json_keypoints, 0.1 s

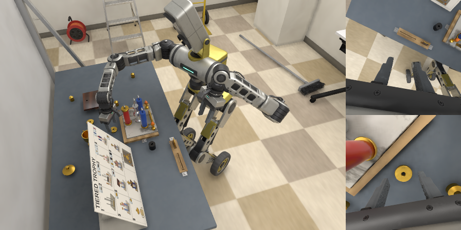R 534 -180 41, 0 0 -100, 87 50 0, 61. L 333 287 293, 28 -9 -95, -29 -96 0, 42. Base. Camera 943 733 1106, -47 -49 -73, -69 72 -4
{"right": {"points": [534.0, -180.0, 161.4, 498.9, -199.9, 41.4, 569.0, -159.7, 41.4]}, "left": {"points": [299.3, 297.8, 407.6, 324.4, 257.8, 293.0, 342.6, 317.0, 293.1]}, "base": [0.0, 0.0, 0.000]}

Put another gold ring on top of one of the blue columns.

{"right": {"points": [534.0, -180.0, 155.4, 498.9, -199.9, 35.4, 569.0, -159.7, 35.4]}, "left": {"points": [299.5, 297.5, 407.6, 324.6, 257.6, 293.0, 342.8, 316.8, 293.1]}}
